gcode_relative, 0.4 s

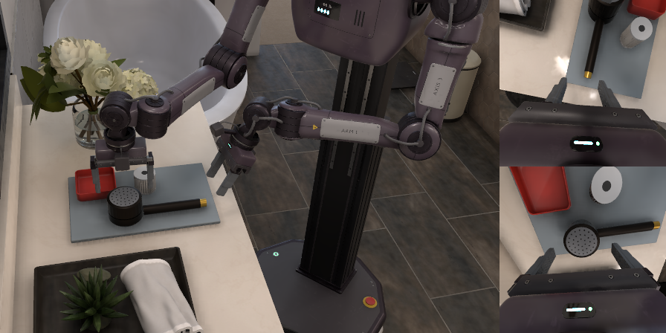R 524 -315 115, 0 0 -100, -70 71 0, 110. L 367 -158 99, 37 -28 -89, -56 -83 3, 60. Base. Camera 1317 484 1057, -68 -39 -62, -54 84 6

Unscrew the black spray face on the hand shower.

T1 G91 G1 X0.8 Y-3.9 Z-6.2 A-0.1 B0.0 C-27.6 S110.0
T2 G91 G1 X17.6 Y-30.0 Z-24.1 A-1.5 B-5.6 C-7.2 S60.5
